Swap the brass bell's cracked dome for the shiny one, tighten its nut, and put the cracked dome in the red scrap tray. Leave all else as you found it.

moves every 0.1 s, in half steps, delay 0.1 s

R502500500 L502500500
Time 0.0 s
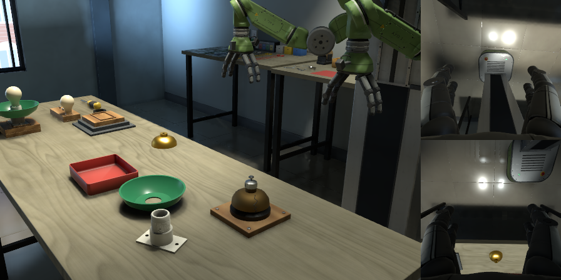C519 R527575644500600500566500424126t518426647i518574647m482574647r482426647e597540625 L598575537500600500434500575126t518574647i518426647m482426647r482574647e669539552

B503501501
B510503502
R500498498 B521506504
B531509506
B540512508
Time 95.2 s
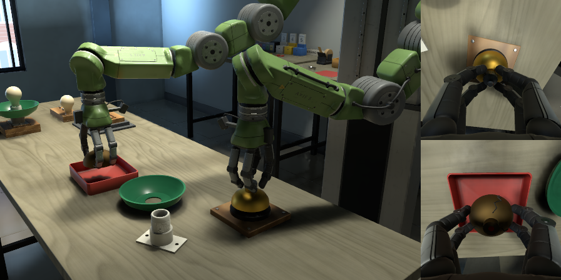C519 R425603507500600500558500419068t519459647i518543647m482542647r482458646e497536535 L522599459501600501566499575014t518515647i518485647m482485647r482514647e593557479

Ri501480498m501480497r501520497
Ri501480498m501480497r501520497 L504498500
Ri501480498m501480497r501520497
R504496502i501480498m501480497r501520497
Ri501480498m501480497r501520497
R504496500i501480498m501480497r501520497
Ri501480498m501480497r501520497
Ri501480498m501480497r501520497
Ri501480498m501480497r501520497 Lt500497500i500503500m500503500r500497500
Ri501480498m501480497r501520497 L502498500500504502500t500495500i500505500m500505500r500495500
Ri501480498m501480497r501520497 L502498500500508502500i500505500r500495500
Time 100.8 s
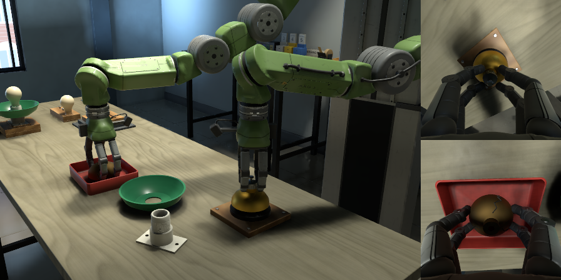C519 R426614509500600500557500418068t519459647i518543647m482542647r482458646e498539536 L522598459500600500498500600024t518521647i518481647m482481647r482518647e596540480

R504508500i502481498m501480497r501520498
R504500500i502480498m501480497r501520498
Ri502480498m501480497r501520497
Ri502481498m501480497r502520497
Rt499511499i501485499m501485498r501515498 L502496500t500502500i500497500m500498500r500503500
R504500500500496500500t500504500i500495500m500495500r500505500 L502482500t500508500i500492500m500492500r500508500
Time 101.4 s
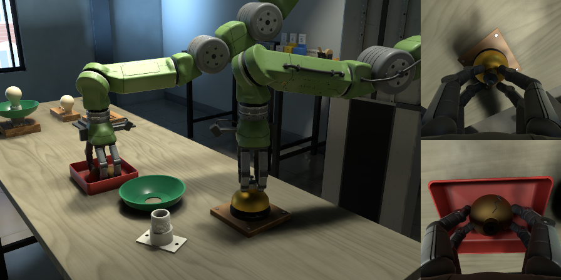C519 R426615509500600500556500417068t519459647i518543647m482542647r482458647e498539536 L522598459500600500497500600022t519519647i518481647m482481646r482519647e596540480

R504500500500494500500t500499500i500501500m500501500r500499500 L504466498500498500500t500513500i500487500m500487500r500514500
R504500500500492500500t500499500i500501500m500501500r500499500 L507444491500494500500t500514500i500486500m500486500r500514500
R504496500t500498500i500502500m500502500r500498500 L513432477500488500500
R504484500502496500500t500498500i500502500m500502500r500498500 L526446451500482500500
R502468500t500494500i500505500m500505500r500495500 L541470422500476500500
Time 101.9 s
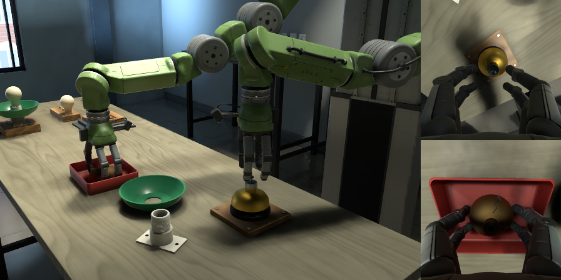C519 R426615509500600500560500420073t519456647i518546647m482545647r482455647e498539536 L523586455500600500491500600053t519535647i518466647m482466646r482534647e597535478

R504446500t500491500i500508500m500508500r500492500 L549484407500474500500
R508428501i500506500 L547490405500472500500
R523416507i500503500m500504500 L544494413500476498500
R539416513 L539494424500482498500
R550432518 L530494445498488500500
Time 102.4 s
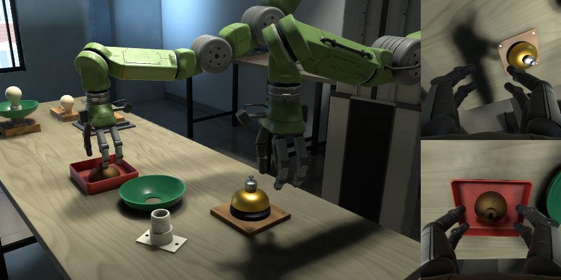C519 R429599510499600501561501420089t519447647i518552647m482552647r482448647e503540537 L535583432500600501469499595055t519536647i518465647m482465646r482535647e600533470

R554448518 L522496464498492500500
R547464515 L512498483
R533478512
R517490506500500498500 L502500500
hold
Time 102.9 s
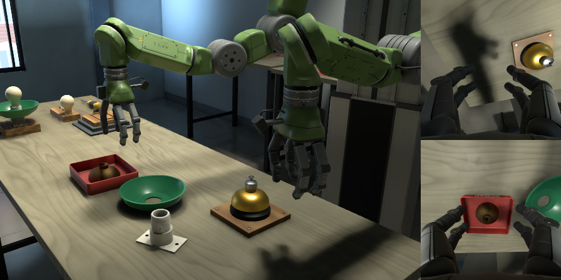C519 R440588514499600500560501420089t519447647i518552647m482552647r482448647e511542540 L538582425500600501464500593055t519536647i518465647m482465646r482535647e600533469

hold
R502498500
hold
hold
hold
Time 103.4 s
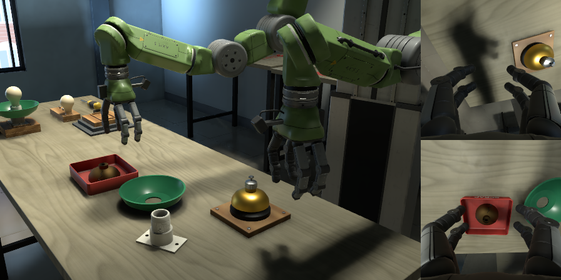C519 R440588514500600500560500420089t519447647i518552647m482552647r482448647e510542540 L538583425501600500464500593055t519536647i518465647m482465646r482535647e600533469

hold
hold
hold
hold
hold
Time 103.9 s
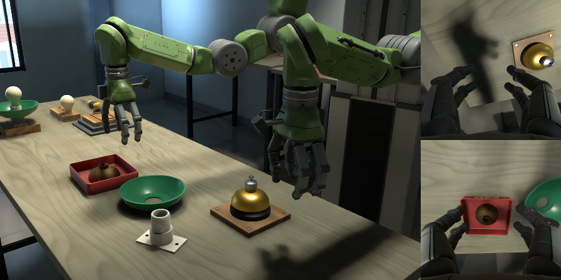C519 R440588514500600500560500420089t519447647i518552647m482552647r482448647e510542540 L538583425501600500464500593055t519536647i518465647m482465646r482535647e600533469

done
